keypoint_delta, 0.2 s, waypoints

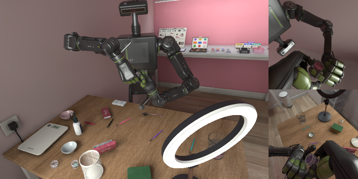R -9 331 770, 36 75 55, 26 48 -84, 1, tips 9 30 122, 18 47 123, 6 45 59, -11 43 55, -22 42 51. L -6 284 764, -24 -82 -53, 47 38 -80, 24, tips 14 -15 124, 20 -63 125, 6 -45 62, -10 -43 56, -21 -42 51. Base. Camera 621, -4 45 89, 100 8 0

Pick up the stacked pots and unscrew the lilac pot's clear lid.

R502499500499503497497499504t511541481i507468478m500499504r501500500l500500500 L496499499510500496504496502t500499499i501498500m500500501r500500500l500501501 B500500500
